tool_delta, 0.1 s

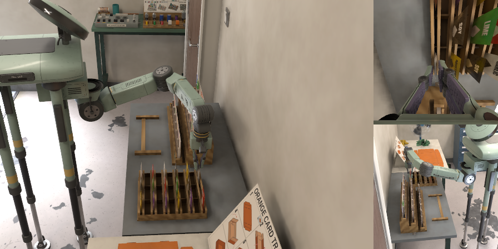R 94 1009 1270, 0 100 0, -100 0 -8, 12. Base. Camera 1108, 2 54 84, 100 -4 0

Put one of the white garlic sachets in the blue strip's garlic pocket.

R500500502500500500488
